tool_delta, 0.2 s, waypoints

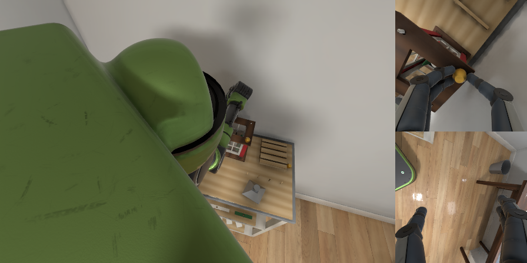R 405 887 -250, 43 90 2, 90 -43 3, 126, tips 0 -75 146, 12 74 147, -12 74 147. L 183 787 673, 2 100 -5, -23 5 97, 21, tips 0 19 145, 12 -19 147, -12 -19 147. Base. Head 68 55. Camera 998, 0 82 58, 100 0 0

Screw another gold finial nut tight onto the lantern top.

R500500500500500499500i500500500m500500500 L502499500499496419501t500502500i500500500m500499500 B500500500 E499500
